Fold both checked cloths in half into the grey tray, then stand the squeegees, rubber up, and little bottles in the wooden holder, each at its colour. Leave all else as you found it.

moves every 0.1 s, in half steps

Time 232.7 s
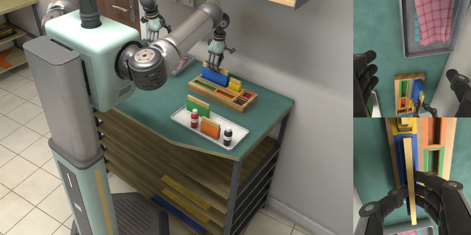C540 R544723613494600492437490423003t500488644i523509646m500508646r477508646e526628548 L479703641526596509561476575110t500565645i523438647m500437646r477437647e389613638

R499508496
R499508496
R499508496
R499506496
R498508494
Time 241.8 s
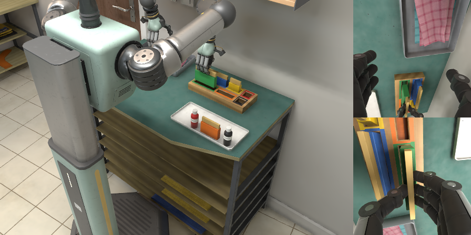C540 R531719603494600493437491423003t500487645i523508646m500507646r477507647e536622538 L479703641526596509561476575110t500565645i523438647m500437646r477437647e389613638

hold
hold
R501498496
hold
hold
hold
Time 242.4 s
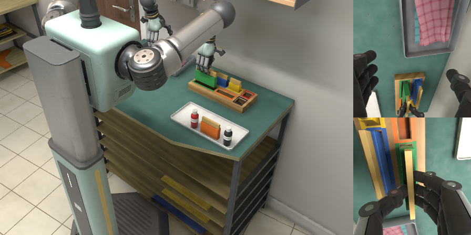C540 R531720604495600493437491423003t500487645i523508646m500507646r477507647e536622538 L479703641526596509561476575110t500565645i523438647m500437646r477437647e389613638

R501498496
hold
Ri500486494m500483492r500482491
R499498496
hold
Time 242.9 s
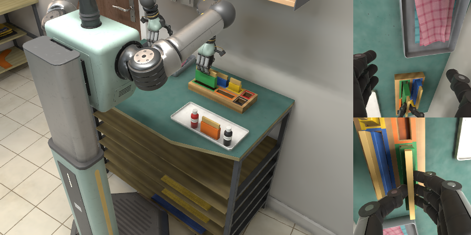C540 R531720604495600493437491423003t500487645i523508646m500507646r477506646e536622538 L479703641526596509561476575110t500565645i523438647m500437646r477437647e389613638

R499500496
R499504498500498500500
R499508498
R499508498500498500500
R499508496
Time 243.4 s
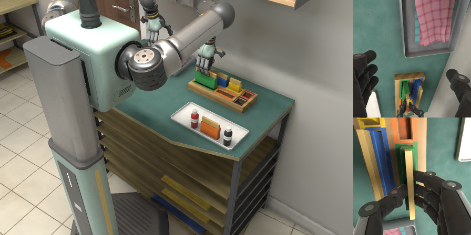C540 R531722604495600493438491422003t500487645i523508646m500507646r477506646e536623538 L479703641526596509561476575110t500565645i523438647m500437646r477437647e389613638

R499508496
R499508496
R499508498
R501510496
R501512496
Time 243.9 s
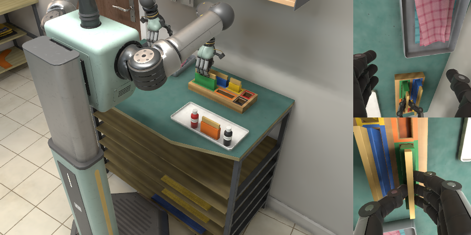C540 R531724604495600493438491422003t500487645i523508646m500507646r477507647e536625539 L479703641526596510561476575110t500565645i523438647m500437646r477437647e389613638

R503514495
R504518493
R503496495
Rt500527485r500481490
hold
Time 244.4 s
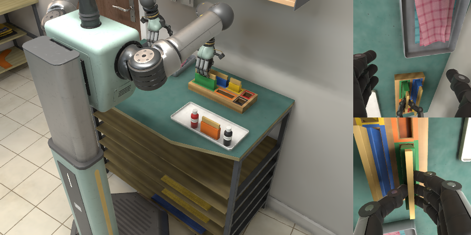C540 R531725604495600493438491422003t500487645i523508647m500507646r477506647e536625539 L480704641526596509561476575110t500565645i523438647m500437646r477437647e389613638

hold
hold
hold
R499498498
R499504498
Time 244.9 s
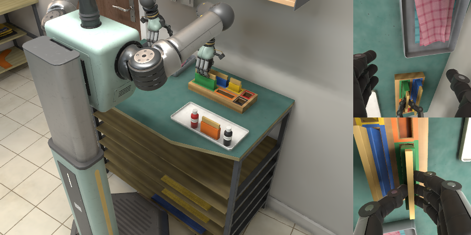C540 R531725604495600493438491422003t500487645i523508647m500507646r477506646e536625539 L479703641526596510561476575110t500565645i523438647m500437646r477437647e389613638

R499508496
R499508496502498499500
R499508496
R499508496
R501508496m500482491r500481490
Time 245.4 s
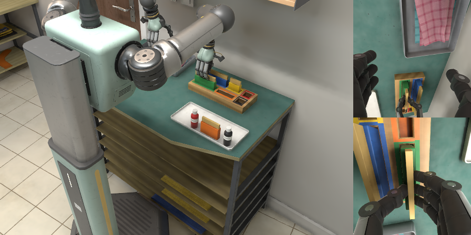C540 R531728604495600494439492421003t500487645i523508647m500507646r477506646e536627539 L479703641526596509561476575110t500565645i523438647m500437646r477437647e389613638

R501508496
R499506498501498502500
R499502498
R499500496500500500500
hold
hold
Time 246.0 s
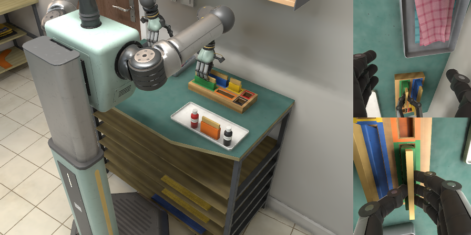C540 R531729604494600494439491421003t500487645i523509647m500507646r477506646e537628539 L479703641526596510561476575110t500565645i523438647m500437646r477437647e389613638

Rt500518492i500490496m500488495r500488494
Rt500504498i500498499m500497499r500497499
Rt500499500i500501500m500501500r500501500
hold
Rt500500499i500501500m500501500r500501500
Ri500501500m500501500r500501500
Rt500497500i500504500m500504500r500504500
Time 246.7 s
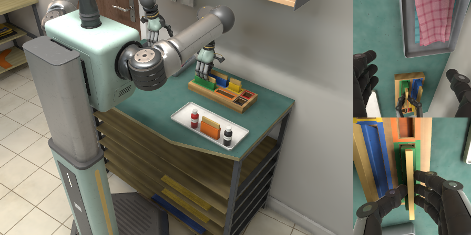C540 R531729604494600494439491421008t500484644i523511647m500510647r477508647e536628539 L479703641526596509561476575110t500565645i523438647m500437646r477437647e389613638

R499498496t500492500i500509499m500510499r500511499
R499482496t500487500i500511499m500512500r500513500
R498464494t500487500i500512500m500513500r500514500
R496454476t500488500i500512500m500513500r500513500
R489452453t500489500i500512500m500512500r500513500
